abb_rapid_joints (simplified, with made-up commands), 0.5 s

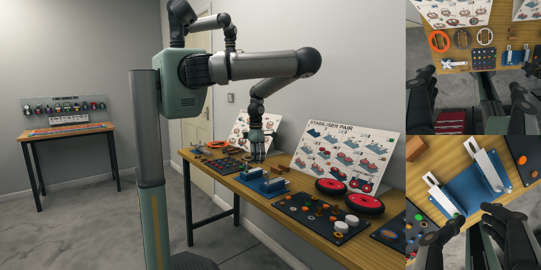R joints 95 30 -116 126 -72 -8 -65, 368 -148 124, -2 -8 -100, -36 -93 8, 28, tips 0 -23 145, 23 21 146, 0 23 147, -23 22 147. L joints -19 146 51 110 -82 54 -120, 431 225 529, 0 0 -100, 0 -100 0, 126, tips 0 76 145, 23 -74 147, 0 -74 147, -23 -74 147. Torso joints 871. Base. Camera -208 -980 495, 34 91 -24, 93 -36 -3
T_ROB_R: MoveAbsJ [95.2,29.8,-116.2,126.1,-72.3,-8.3,-64.8], v10, fine, tool0;
T_ROB_R: g_MoveTo 28.2;
T_ROB_R: Set_thumb [0.0,-23.4,145.1];
T_ROB_R: Set_index [23.0,21.1,146.2];
T_ROB_R: Set_middle [0.0,22.5,147.1];
T_ROB_R: Set_ring [-23.0,22.1,146.6];
T_ROB_L: MoveAbsJ [-19.5,146.2,51.4,110.1,-82.1,53.6,-120.1], v10, fine, tool0;
T_ROB_L: g_MoveTo 126.1;
T_ROB_L: Set_thumb [0.0,75.7,144.9];
T_ROB_L: Set_index [23.0,-74.1,146.5];
T_ROB_L: Set_middle [0.0,-74.1,146.5];
T_ROB_L: Set_ring [-23.0,-74.1,146.5];
Set_torso [870.9];
Set_base [0.0,0.0,0.0];

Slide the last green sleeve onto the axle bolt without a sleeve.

T_ROB_R: MoveAbsJ [95.8,37.6,-117.1,125.2,-71.6,-6.9,-52.7], v80, fine, tool0;
T_ROB_R: g_MoveTo 29.0;
T_ROB_R: Set_thumb [0.0,-23.4,145.0];
T_ROB_R: Set_index [23.0,20.6,146.1];
T_ROB_R: Set_middle [0.0,23.2,147.1];
T_ROB_R: Set_ring [-23.0,21.8,146.7];
Set_base [0.1,0.1,0.0];
